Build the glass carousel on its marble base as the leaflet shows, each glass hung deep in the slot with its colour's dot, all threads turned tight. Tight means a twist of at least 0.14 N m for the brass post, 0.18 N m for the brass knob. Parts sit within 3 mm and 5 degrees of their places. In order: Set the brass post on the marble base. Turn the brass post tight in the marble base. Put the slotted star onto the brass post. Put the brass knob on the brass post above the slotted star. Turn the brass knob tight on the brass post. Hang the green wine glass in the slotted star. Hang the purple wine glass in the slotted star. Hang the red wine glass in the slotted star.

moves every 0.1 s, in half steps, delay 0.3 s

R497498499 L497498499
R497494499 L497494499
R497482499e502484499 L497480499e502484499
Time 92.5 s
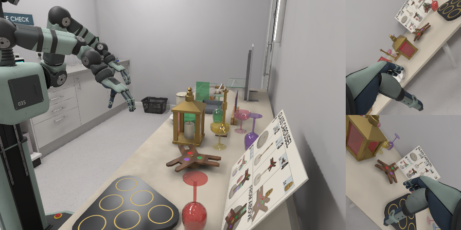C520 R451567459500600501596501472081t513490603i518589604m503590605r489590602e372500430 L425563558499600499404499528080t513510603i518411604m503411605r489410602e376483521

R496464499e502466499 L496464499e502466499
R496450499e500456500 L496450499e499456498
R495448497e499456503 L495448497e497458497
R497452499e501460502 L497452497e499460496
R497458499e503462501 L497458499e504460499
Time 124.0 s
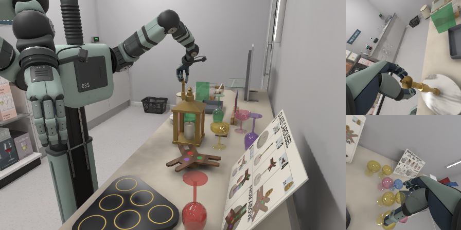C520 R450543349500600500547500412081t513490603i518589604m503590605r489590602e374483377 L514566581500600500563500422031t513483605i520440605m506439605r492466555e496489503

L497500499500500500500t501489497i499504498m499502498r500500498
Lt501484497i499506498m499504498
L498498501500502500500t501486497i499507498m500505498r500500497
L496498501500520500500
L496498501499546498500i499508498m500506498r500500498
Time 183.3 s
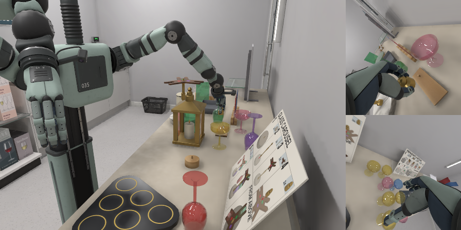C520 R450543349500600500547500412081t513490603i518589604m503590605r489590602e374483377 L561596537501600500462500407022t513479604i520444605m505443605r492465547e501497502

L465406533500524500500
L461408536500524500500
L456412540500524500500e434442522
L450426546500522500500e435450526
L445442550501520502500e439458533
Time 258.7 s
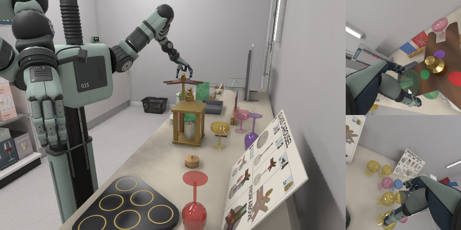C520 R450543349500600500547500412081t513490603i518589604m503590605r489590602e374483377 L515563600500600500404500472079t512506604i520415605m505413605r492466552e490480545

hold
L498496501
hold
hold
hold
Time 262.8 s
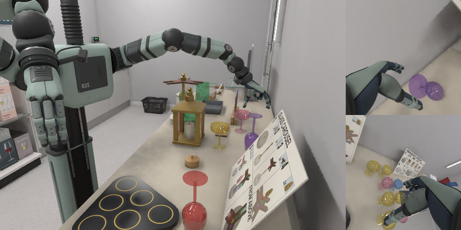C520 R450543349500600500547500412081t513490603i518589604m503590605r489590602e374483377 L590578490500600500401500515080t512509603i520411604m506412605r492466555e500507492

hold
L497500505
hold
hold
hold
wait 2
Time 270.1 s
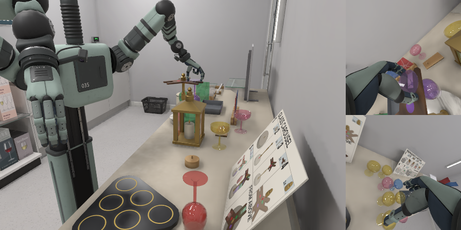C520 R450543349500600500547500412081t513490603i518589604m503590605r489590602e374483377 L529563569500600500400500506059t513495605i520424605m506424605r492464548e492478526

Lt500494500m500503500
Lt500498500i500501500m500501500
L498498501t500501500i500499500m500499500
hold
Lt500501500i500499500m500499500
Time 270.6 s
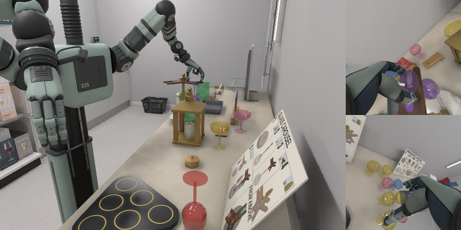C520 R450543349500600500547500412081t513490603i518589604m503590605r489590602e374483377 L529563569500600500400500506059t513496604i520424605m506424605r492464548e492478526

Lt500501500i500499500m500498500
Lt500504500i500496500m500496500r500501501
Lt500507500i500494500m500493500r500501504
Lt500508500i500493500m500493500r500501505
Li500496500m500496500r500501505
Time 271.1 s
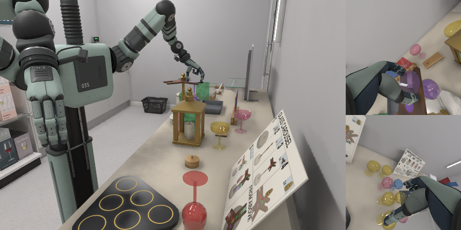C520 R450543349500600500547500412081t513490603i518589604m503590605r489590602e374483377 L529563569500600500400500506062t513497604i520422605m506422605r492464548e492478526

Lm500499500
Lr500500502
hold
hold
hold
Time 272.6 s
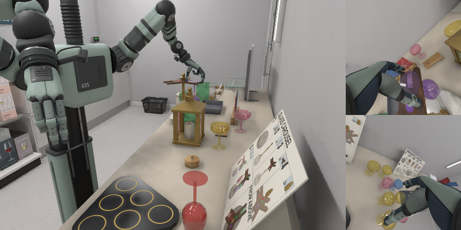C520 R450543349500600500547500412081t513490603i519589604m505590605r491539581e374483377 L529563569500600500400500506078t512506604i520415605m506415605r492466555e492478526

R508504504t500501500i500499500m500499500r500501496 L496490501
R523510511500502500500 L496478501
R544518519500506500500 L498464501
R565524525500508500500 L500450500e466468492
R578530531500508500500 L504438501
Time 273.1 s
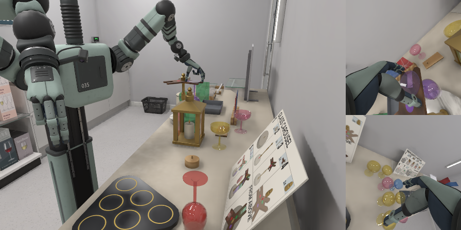C520 R451544350500600500547500412081t513490603i520588604m505589605r492534556e377483377 L529561569499600500400499506078t512506604i520415605m506415605r492466555e491477525

R583534536499508498500 L506430500499500498500
R588534536499508498500 L506436498
R587534534499508498500 L504448499
R588536536500510500500 L502464499
R587536534498510501500
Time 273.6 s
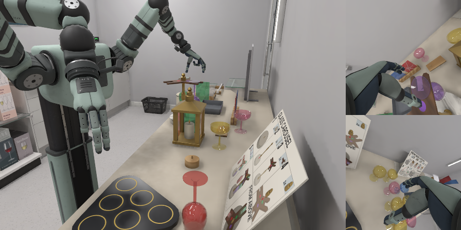C520 R471552357500600501540500408081t513490603i520588604m505589605r492534555e402480383 L530546569500600500400500506078t512506604i520415605m506415605r492466555e482469523

R587534534497508499500
R585534535499508498500
R583536536499510498500
R583538534499510498500
R573542529499508498500
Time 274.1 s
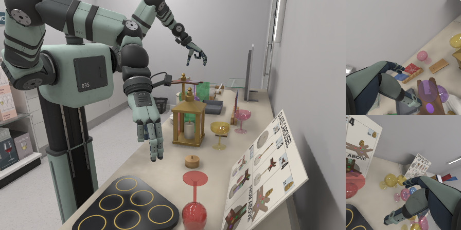C520 R493561366500600500533500406081t513490603i520588604m505589605r492534555e424486392 L531541569500600500400500506078t512506604i520415605m506415605r492466555e480468522

R556548522500506500500
R536544513500506500500
R515536508499504498500
R503522501
R496508499
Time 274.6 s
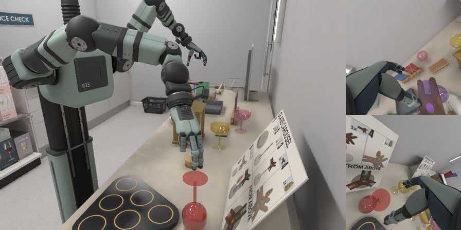C520 R514572374499600500525501403081t513490603i520588604m505589605r492534555e446503409 L531541569500600500400500506078t512506604i520415605m506415605r492466555e480468522

hold
hold
hold
hold
R495500497
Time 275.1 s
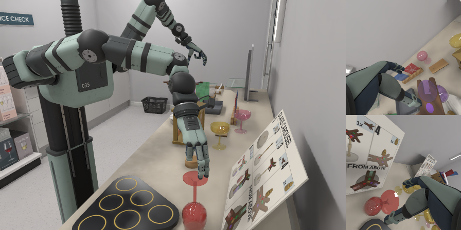C520 R517578375500600500523500403081t513490603i520588604m505589605r492534555e449509412 L531540569500600500400500506078t512506604i520415605m506415605r492466555e480468522

R492500496 L495496497
hold
hold
hold
hold
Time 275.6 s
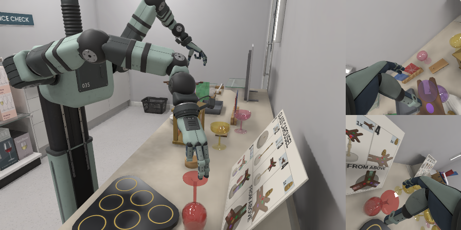C520 R516578375500600500523500403081t513490603i520588604m505589605r492534555e448508411 L531540569500600500400500506078t512506604i520415605m506415605r492466555e480468522

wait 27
R493512498497502499500
R489528499
R489540499497500499500
R494542500497500499500t500506501i500495501m500498500
R496536499t500510501i500491501m500495500
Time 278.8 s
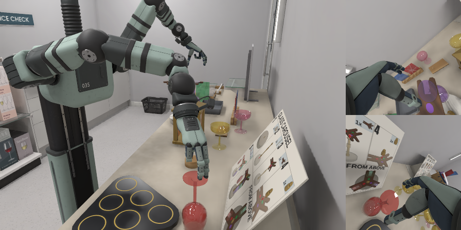C520 R516579375500600499523499403081t513490603i520588604m505589605r492534555e448509411 L531540569500600500400500506078t512506604i520415605m506415605r492466555e480468522

R496526499t500512501i500489501m500492500
R496512499t500506500i500489500m500490500
R496504499t500506500i500495500m500489500
Rt500504500i500496500m500495500
Rt500502500i500499500m500495500
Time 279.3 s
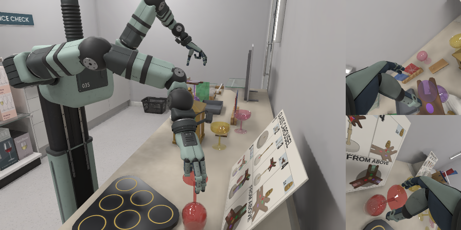C520 R515589375501600498522498403067t513501604i520578605m505583605r492534555e449514410 L531540568500600500400500506078t512506604i520415605m506415605r492466555e480468522

Rt500503500i500499500m500499500
Rt500507500i500497500m500498500r500500499
Rt500509500i500496500m500498500r500500497
Rt500509500i500495500m500497500
Ri500493500m500496499
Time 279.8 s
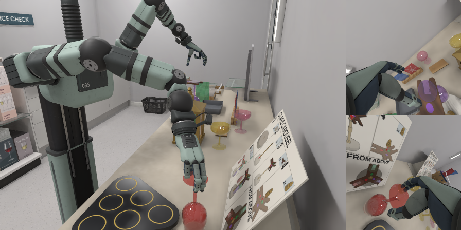C520 R515589375501600498522498403058t513503604i520575605m505574605r492534555e449514410 L531540568500600500400500506078t512506604i520415605m506415605r492466555e480468522

Rt501508500r500500498
Rm500498500r500500498
Ri499494500r500500498
Rt501506500i499495500
Rt500502500i500498500m500499500r500500501
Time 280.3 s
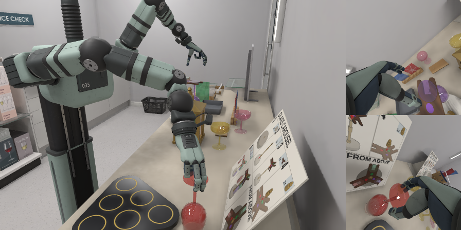C520 R515589375501600498522498403054t512506604i520574605m505572605r492534552e449514410 L531540568500600500400500506078t512506604i520415605m506415605r492466555e480468522

Rt500499500i501500500m500500499
Ri500501500m500501499
Rt500499500i500501500
Ri500501500m500502500
Rt500497500i500503500m500504500
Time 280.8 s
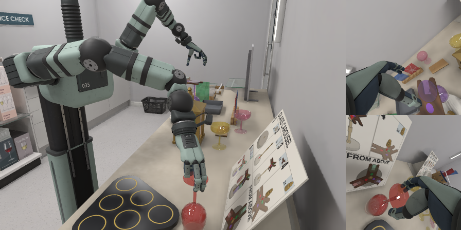C520 R515589375501600498522498403057t512504604i521575605m505572605r492534551e449514410 L531540568500600500400500506078t512506604i520415605m506415605r492466555e480468522

Rt500493500i500506500m500508500r500500501
Rt500491500i499508500m500510500r500500502
Ri499505500r500500503
Rt500497500
Rr500500502
hold
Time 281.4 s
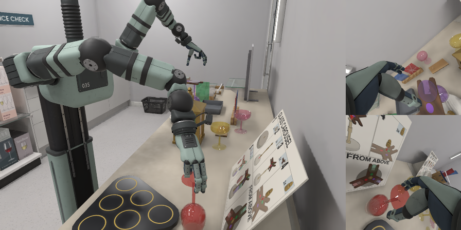C520 R515589375501600498522498403070t512498604i521581605m505580605r492534552e449514410 L531540568500600500400500506078t512506604i520415605m506415605r492466555e480468522

R496494499
R496490499
R496494499
R494502500
Rt501503500i500497500m500497500
Rt501507500i500494500m500493500
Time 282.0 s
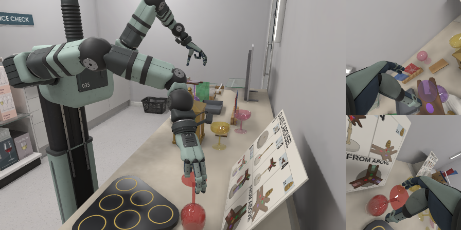C520 R515588375501600498522498403077t512494604i520584605m505584605r492534555e449513410 L531540568500600500400500506078t512506604i520415605m506415605r492466555e480468522

Rt500509500i500491500m500490501
Rt500506500i500494500m500494501
Rt500506500i500494500m500495500
Rt500502500i500495500m500495500
Rt500506501i500498501m500498500
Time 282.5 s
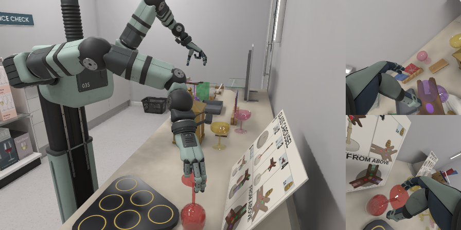C520 R515589375501600498522498403065t513501604i520578605m505578605r492534555e449513410 L531540568500600500400500506078t512506604i520415605m506415605r492466555e480468522

Rt500509500i500497500m500498500r500500497
Rt500510500
Ri500496500m500497500
Rt500507500r500500498
Rr500500498
Ri499495500r500500498
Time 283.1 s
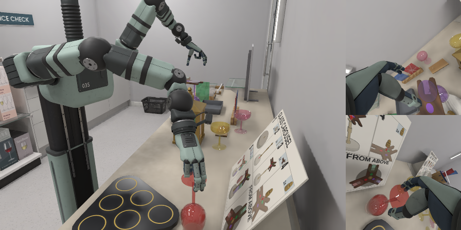C520 R515589375501600498522498403057t513505604i520575605m505575605r492534553e449514410 L531540568500600500400500506078t512506604i520415605m506415605r492466555e480468522

R496494501
R496480501r500501498
R496460499
R496436499
R496416499
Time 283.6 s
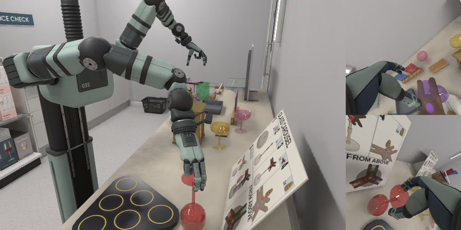C520 R515587375501600498522498403057t512505604i520574605m505575606r492534550e449513410 L531540568500600500400500506078t512506604i520415605m506415605r492466555e480468522

R496402499502500499500
R494394500503500501500
R494392502503500501500
R496392501502500499500
R496396501e501478542
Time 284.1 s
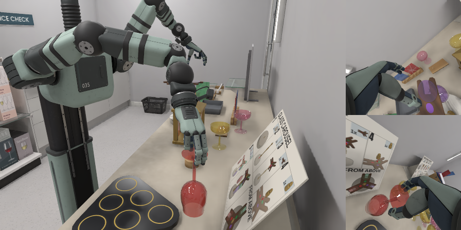C520 R515565375500600499522498403057t512505604i520574605m505575606r492535549e446501413 L531540568500600500400500506078t512506604i520415605m506415605r492466555e480468522

R494402500e504484545
R494418500e506496536
R494440502502500499500
R496468501
R495490497
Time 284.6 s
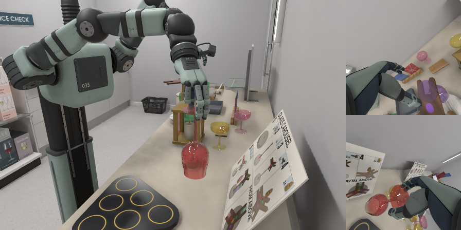C520 R515539375500600499522499403057t512505604i520574605m505575606r492535549e446495422 L531540569500600500400500506078t512506604i520415605m506415605r492466555e480468522

hold
hold
Rt501507500r500501499
hold
R492498501
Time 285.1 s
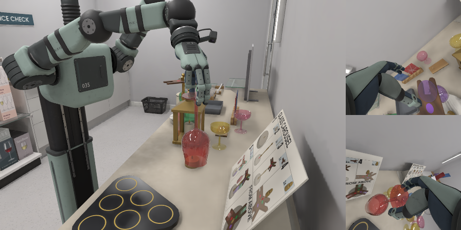C520 R516535374500600500522500402057t512505604i520574605m505574606r492535549e447496424 L531540568500600500400500506078t512506604i520415605m506415605r492466555e480468522

R490500501
hold
hold
hold
B499502501
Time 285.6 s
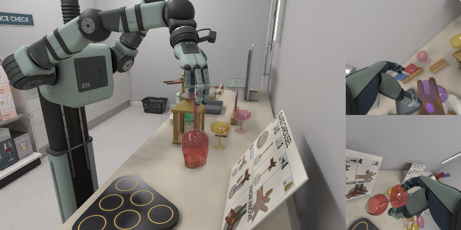C520 R515535375500600500522500402057t513505604i520574605m505574606r492536548e446495424 L531540569500600500400500506078t512506604i520415605m506415605r492466555e480468522

B497507506
B494515513
B491523520
B488531526
L499504511 B485538532
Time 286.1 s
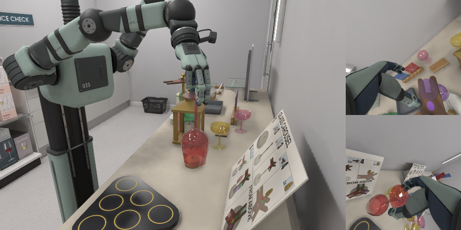C520 R517536377500600501523501403057t513505604i520574605m505574606r492536548e447495425 L530540571500600500400500505078t512506604i520415605m506415605r492466555e480468524

B483543536
B481548541
B479552544
B477555547
B476556548
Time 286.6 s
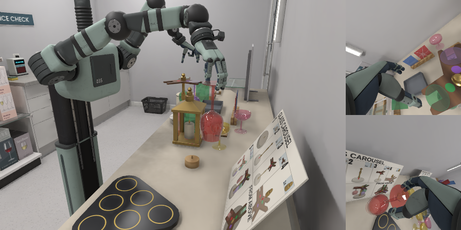C520 R532535413500600500534500406057t513505604i520574605m505574606r492536548e456494450 L523541607500600500400500494078t512506604i520415605m506415605r492466555e479468551

B476557549
B476556548
B477555547
B479552544
B481548541
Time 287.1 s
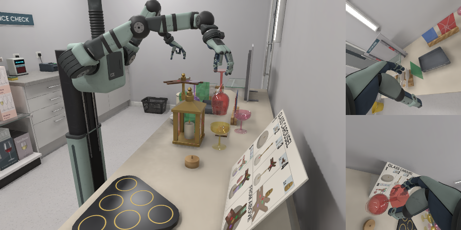C520 R548535478500600500552500414056t513505604i520574605m505574606r492536548e467495502 L502541666500600500403500474078t512506604i520415605m506415605r492466555e468468605

B482543537
B485537532
B488530526
B491523520
L499496492500500500500 B494516513
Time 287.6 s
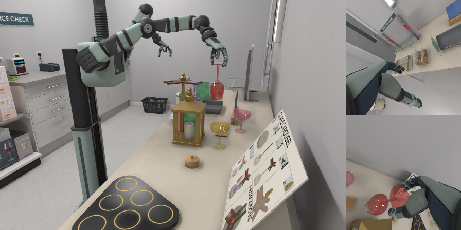C520 R552535527500600500564500423056t513505604i520574605m505574606r492536548e468495538 L478541707500600500408500460078t512506604i520415605m506415605r492466555e454468641

B497508506
hold
hold
hold
hold
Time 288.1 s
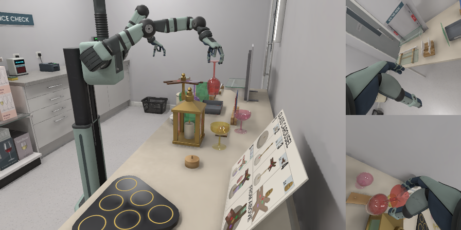C520 R551535541500600500567500426056t513505604i520574605m505574606r492536548e468495549 L470541718500600500410500456078t512506604i520415605m506415605r492466555e448467651

hold
R487484485
R481472462e487462473
R475456439502502499500e479448463 L497496492
R467446427
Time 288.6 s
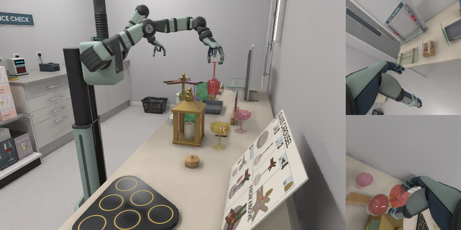C520 R551534540500600500567500426056t513505604i520574605m505574606r492536548e467493549 L470541718500600500410500456078t512506604i520415605m506415605r492466555e448468652

R462438422500502500500
R457436426498504501500
R444440439
R427448452500502500500
R412458475
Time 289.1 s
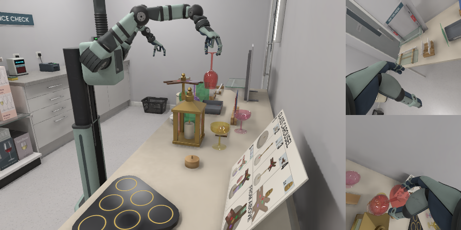C520 R543520522500600500566500425056t513505604i520574605m505574606r492536548e459479537 L470540717500600500410500456078t512506604i520415605m506415605r492466555e448468652

R399470495500502500500e415440467
R396486516501504502500e415450478
R397500532
R405514544501502502500
R411526550
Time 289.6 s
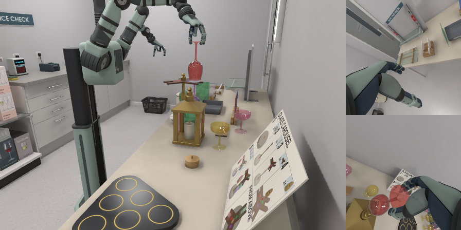C520 R520510518501600500564500423056t513505604i520574605m505574606r492536548e438462525 L470540717500600500410500456078t512506604i520415605m506415605r492466555e448468652

R419540554501504502500
R425550554
R435558557
R442566559500502500500
R449572561
